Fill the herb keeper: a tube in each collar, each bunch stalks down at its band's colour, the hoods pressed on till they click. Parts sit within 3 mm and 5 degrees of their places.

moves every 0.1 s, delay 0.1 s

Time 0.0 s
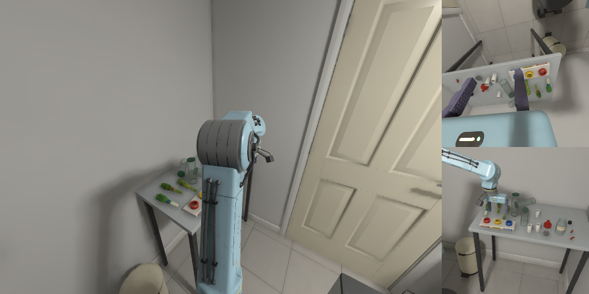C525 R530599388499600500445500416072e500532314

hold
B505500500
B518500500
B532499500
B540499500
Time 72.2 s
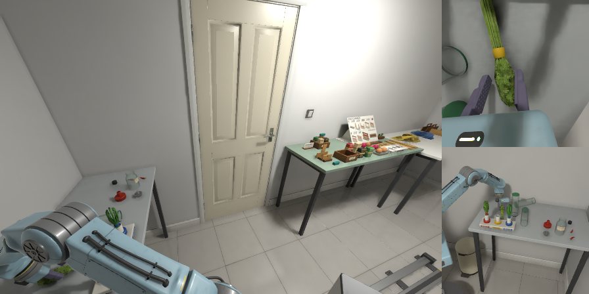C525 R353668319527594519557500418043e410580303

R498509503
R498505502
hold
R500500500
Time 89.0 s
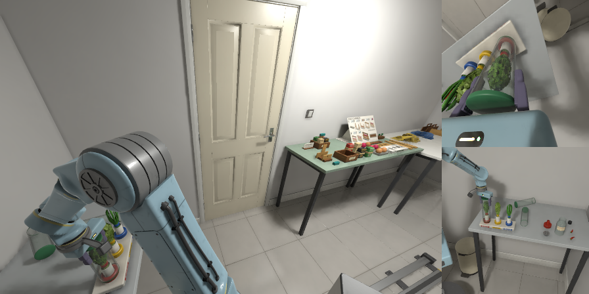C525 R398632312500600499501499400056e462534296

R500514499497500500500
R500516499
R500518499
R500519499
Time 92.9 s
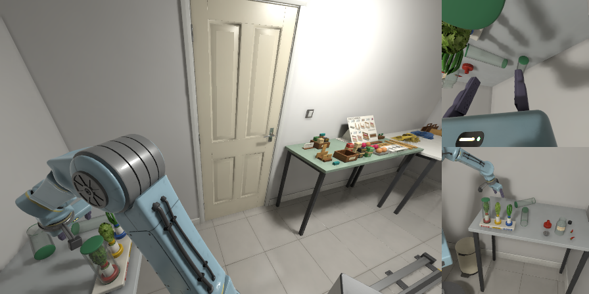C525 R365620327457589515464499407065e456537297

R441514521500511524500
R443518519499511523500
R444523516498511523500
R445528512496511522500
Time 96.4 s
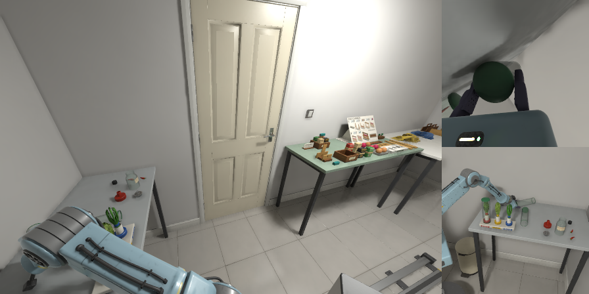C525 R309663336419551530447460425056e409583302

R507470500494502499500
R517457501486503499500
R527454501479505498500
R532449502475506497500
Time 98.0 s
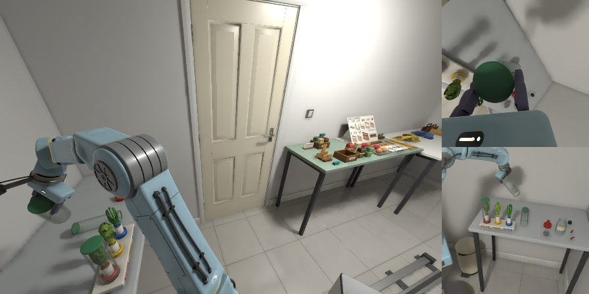C525 R357587334444580481418449528056e459538307

R544483512478514483500
R544490514479514482500e511499512
R541495515481513483500
R532498513485510486500
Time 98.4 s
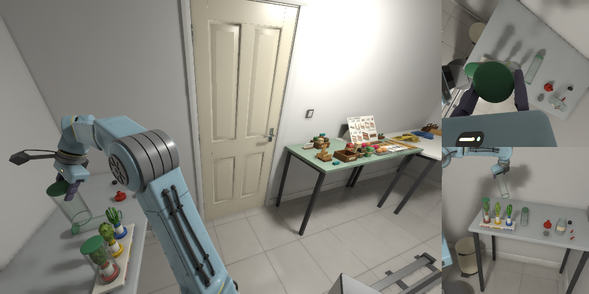C525 R374580338457584467418479553056e463537309

R522500509490507489500
R512501505495503494500
R504501503498501498500
R501500501
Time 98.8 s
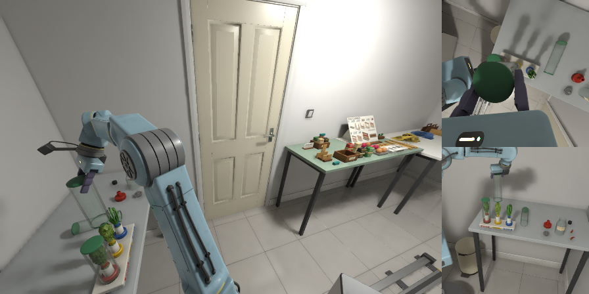C525 R384580342466584457422501563056e465537312

hold
hold
hold
hold
R499510500
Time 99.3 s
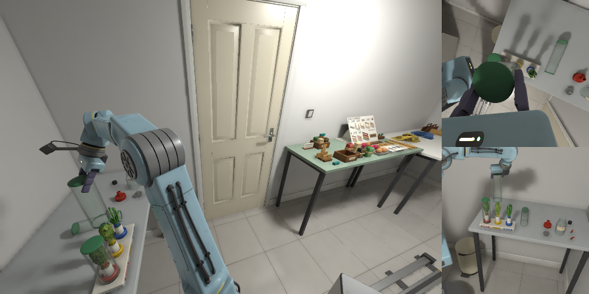C525 R384580342466584457422501563056e465537312

R499521500
R499532500
R500539500
R500546500
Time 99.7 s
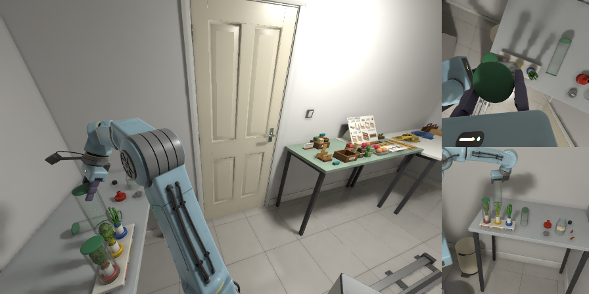C525 R384593342466583457422501563056e464538313

R500550500
R500548500
R501543500
R501535500
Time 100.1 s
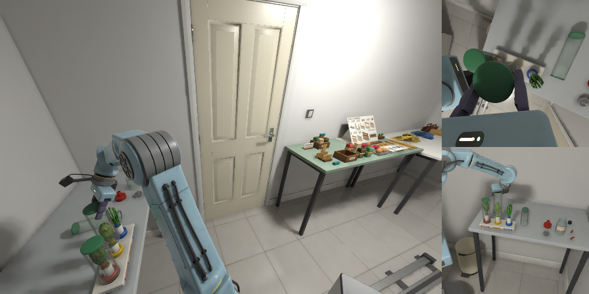C525 R384613342466583457423501563056e460541316

R500524500
R500511500
R500503500
hold
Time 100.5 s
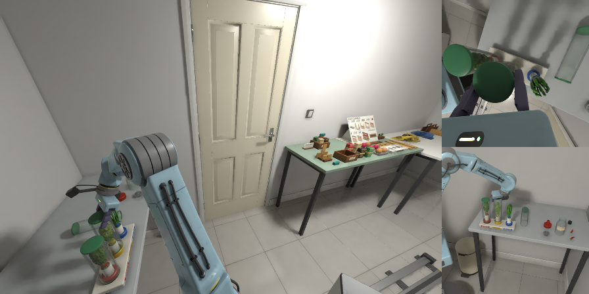C525 R384620342466584457423501563056e459542318

hold
R500500500
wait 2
R500502500
R500505501
R500509501
R500512500
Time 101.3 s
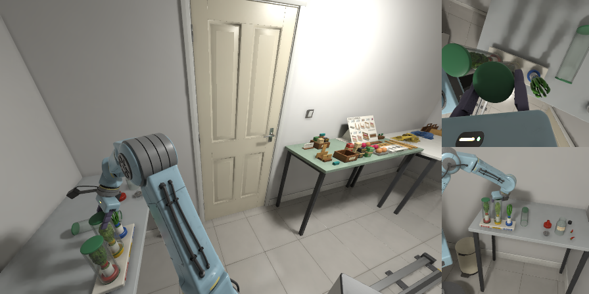C525 R384622342466584457423501563056e458543319

R500513499
R500514500
R499514500501500501500
R499513499503500501500
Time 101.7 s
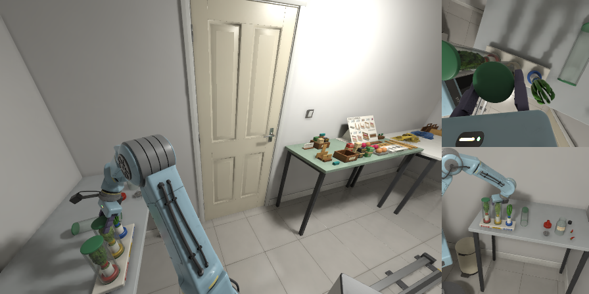C525 R384627342466583457423501563056e457544320

R498515499503500501500
R498518499
hold
hold
R499511499501500500500
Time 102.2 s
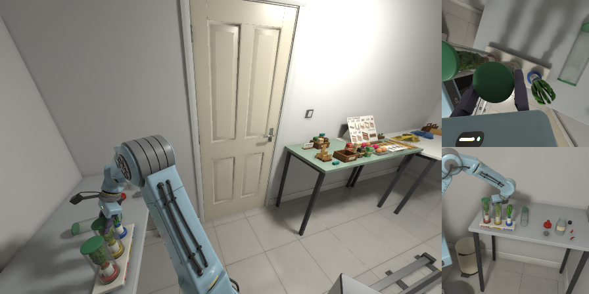C525 R383627342465583457423500564056e456544320

R500504500500500499500
R500501500499500499500
R500499499
R500498499
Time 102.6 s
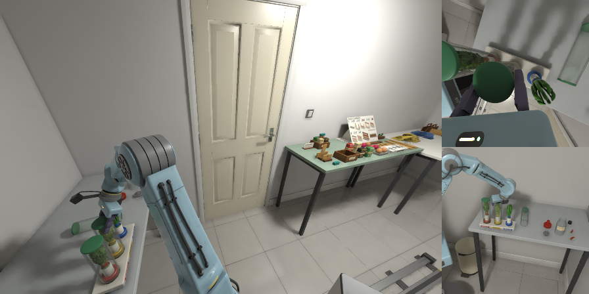C525 R384627342465583457423500564056e457544320

hold
hold
R500500500
R500501500
R500502500
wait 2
R500502500499500499512
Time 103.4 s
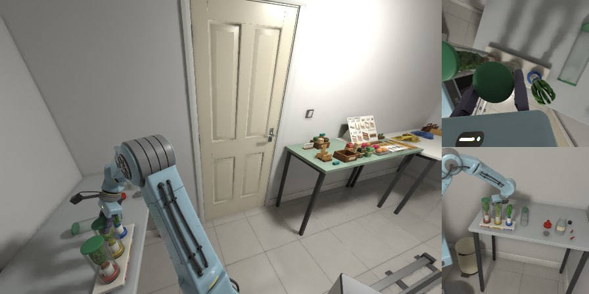C525 R384627342465583457423500564056e457544320

hold
hold
hold
hold
